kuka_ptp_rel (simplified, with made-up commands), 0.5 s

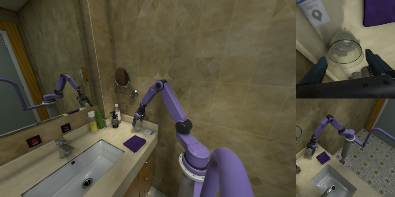R joints 47 -30 33 108 10 19 -17, 521 -209 102, 34 -4 -94, 14 99 1, 94. Camera 26 459 620, 47 -83 -32, -87 -49 0

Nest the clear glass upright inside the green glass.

PTP_REL {A1 0.66, A2 0.11, A3 -13.07, A4 6.01, A5 -1.94, A6 7.07, A7 1.48}
